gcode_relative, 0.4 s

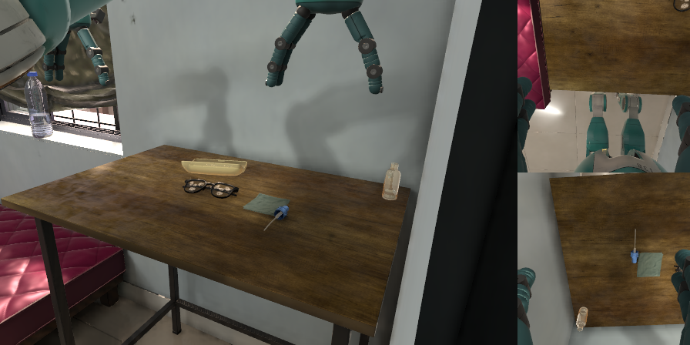R 442 -418 283, 0 0 -100, 0 100 0, 126, tips 0 -75 146, 12 74 147, -12 74 147. L 431 85 260, 0 0 -100, 0 -100 0, 126, tips 0 75 145, 12 -74 147, -12 -74 147. Camera -61 -568 323, 85 41 -34, 45 -89 3

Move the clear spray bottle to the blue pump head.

T1 G91 G1 X0.1 Y0.0 Z-10.9 A0.0 B0.5 C0.0 S126.1
T2 G91 G1 X0.0 Y0.0 Z-10.1
